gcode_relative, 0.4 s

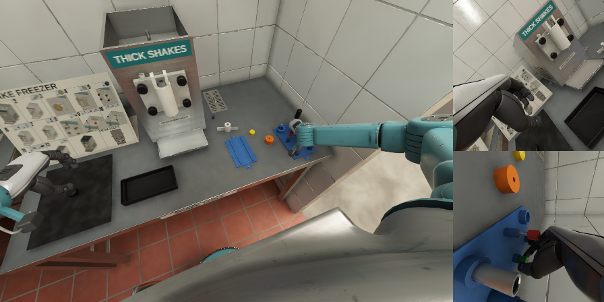R 492 -527 755, 0 -67 -74, 100 0 0, 4, tips 15 32 124, 16 59 125, 7 43 74. L 449 278 969, 31 -5 -95, -94 16 -31, 36, tips 16 -21 124, 24 -72 125, 6 -72 125. Base. Camera 138 -25 1345, 53 -20 -82, -35 -94 0

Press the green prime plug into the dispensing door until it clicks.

T1 G91 G1 X0.3 Y0.3 Z9.7 A0.0 B0.0 C0.0 S0.0
T1 M100 (thumb) 0.6 8.5 -2.4
T1 M100 (index) 1.7 -8.1 -3.2
T1 M100 (middle) 0.0 0.1 -3.6
